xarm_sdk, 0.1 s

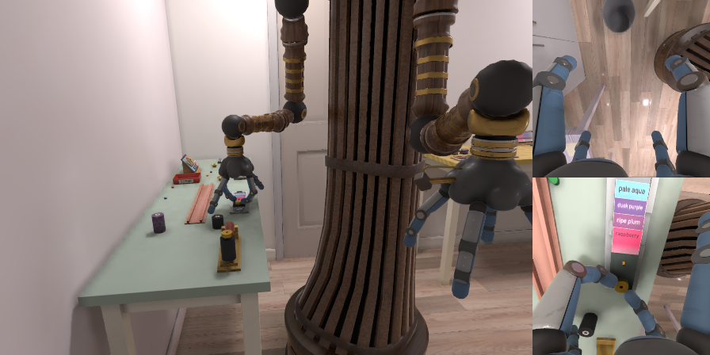R 344 -306 36, 0 0 -100, -13 99 0, 25, tips 0 -22 163, 146 0 158, 0 22 163, -146 0 157. L 492 466 147, 0 0 -100, 0 -100 0, 195, tips 0 110 179, 110 0 179, 0 -110 179, -110 0 179. Base. Camera 1095 537 445, -71 -65 -27, -67 74 -4
right.set_servo_cartesian([344.0, -306.0, 35.8, 180.0, -0.3, -172.6])
right.set_gripper_position(109)
right.move_thumb(0.0, -22.2, 162.9)
right.move_index(145.7, 0.1, 157.6)
right.move_middle(-0.3, 22.4, 163.0)
right.move_ring(-145.6, -0.2, 157.4)
left.set_servo_cartesian([492.1, 465.9, 146.5, 180.0, 0.1, 0.0])
left.set_gripper_position(850)
left.move_thumb(0.0, 109.7, 178.8)
left.move_index(109.8, 0.0, 178.8)
left.move_middle(0.0, -109.8, 178.8)
left.move_ring(-109.8, 0.0, 178.8)
base.move(0.0, 0.0, 0.0)

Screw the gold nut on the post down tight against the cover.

right.set_servo_cartesian([343.8, -306.0, 35.8, 180.0, 0.0, -182.8])
right.set_gripper_position(66)
right.move_thumb(0.0, -17.0, 162.9)
right.move_index(145.4, 0.1, 158.1)
right.move_middle(-0.3, 17.2, 163.0)
right.move_ring(-145.7, -0.2, 157.3)
left.set_servo_cartesian([492.1, 465.6, 146.7, 180.0, 0.2, 0.0])
